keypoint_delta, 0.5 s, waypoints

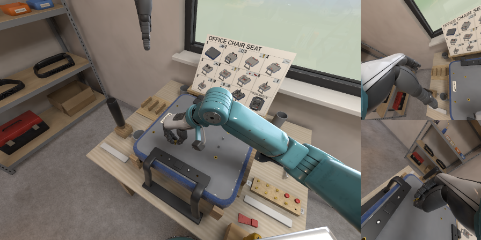R -16 443 303, 1 100 0, -86 0 50, 3, tips 15 36 124, 24 55 125, 7 53 125. L -87 156 433, 0 100 0, 14 0 -99, 96, tips 15 12 123, 21 -106 124, 4 -106 125. Base. Camera 746, 0 75 67, 100 0 0

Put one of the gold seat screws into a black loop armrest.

R448544489495500500503500496t500504500i500498500m500499499 L500500500
